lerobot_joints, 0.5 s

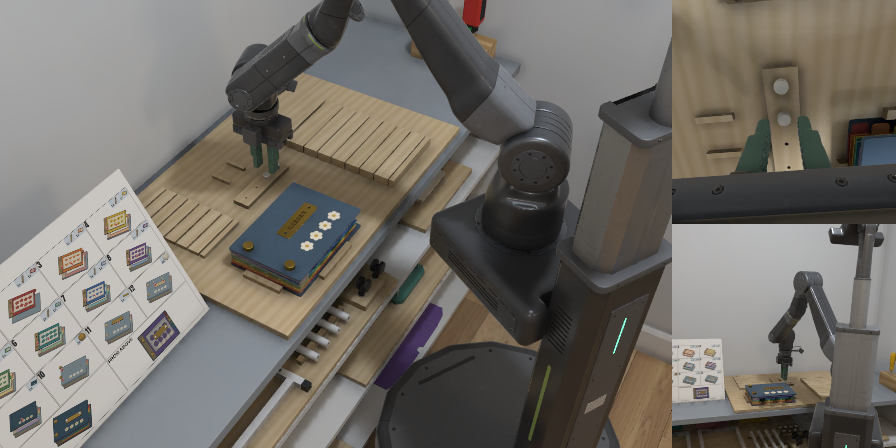R joints -47 49 86 0 46 107, 459 330 861, -1 0 -100, -87 -49 1, 26. Torso joints 474. Base. Camera -764 841 1961, 63 -35 -69, -49 -87 -1
{"j1.pos": -46.7, "j2.pos": 49.1, "j3.pos": 85.5, "j4.pos": 0.2, "j5.pos": 45.6, "j6.pos": 107.0, "grip.pos": 24, "t1.pos": 473.5, "forward.pos": 0.0, "left.pos": 0.0, "turn_left.pos": 0.0}

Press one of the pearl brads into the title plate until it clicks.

{"j1.pos": -46.8, "j2.pos": 51.5, "j3.pos": 85.7, "j4.pos": 0.2, "j5.pos": 43.0, "j6.pos": 107.0, "grip.pos": 24, "t1.pos": 473.6, "forward.pos": 0.0, "left.pos": 0.1, "turn_left.pos": 0.0}
